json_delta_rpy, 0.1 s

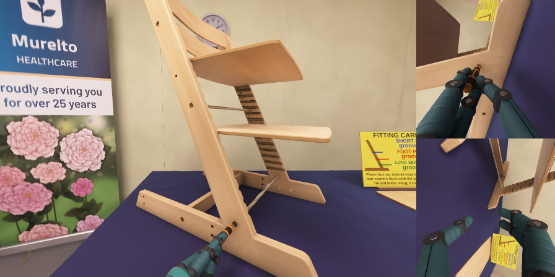R 484 -388 222, 83 25 -49, 47 15 87, 46, tips 0 -32 145, 12 31 147, -12 32 146. L 526 22 73, 86 -50 -1, -8 -13 -99, 0, tips 0 -10 147, 12 -35 158, -12 -10 156. Base. Head 5 7. Camera 199 9 363, 99 9 -13, 9 -100 0

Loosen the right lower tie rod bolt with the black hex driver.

{"left": {"thumb": {"thumb_x": 0.0, "thumb_y": -1.9, "thumb_z": -1.0}, "middle": {"middle_x": 0.0, "middle_y": -3.4, "middle_z": 0.0}}}
